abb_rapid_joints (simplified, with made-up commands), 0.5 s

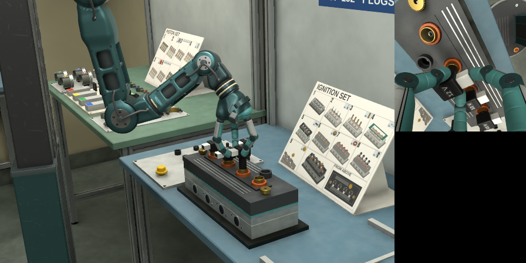R joints 14 1 125 -19 -89 -155, 402 -114 185, 2 0 -100, -71 70 -1, 33, tips 0 -25 152, 20 12 152, -22 13 152. Torso joints 845. Base. Camera 64 -1447 715, 17 93 -33, 98 -20 -6
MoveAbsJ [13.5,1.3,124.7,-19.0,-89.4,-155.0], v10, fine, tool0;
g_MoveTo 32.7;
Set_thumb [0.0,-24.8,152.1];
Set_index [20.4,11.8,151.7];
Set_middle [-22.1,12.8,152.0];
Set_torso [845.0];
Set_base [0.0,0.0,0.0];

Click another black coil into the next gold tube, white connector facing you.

MoveAbsJ [13.5,-1.3,119.1,-19.2,-81.4,-152.1], v80, fine, tool0;
g_MoveTo 17.5;
Set_thumb [0.0,-14.0,147.7];
Set_index [9.4,4.8,147.8];
Set_middle [-10.2,2.8,146.1];
Set_base [0.1,0.0,0.0];
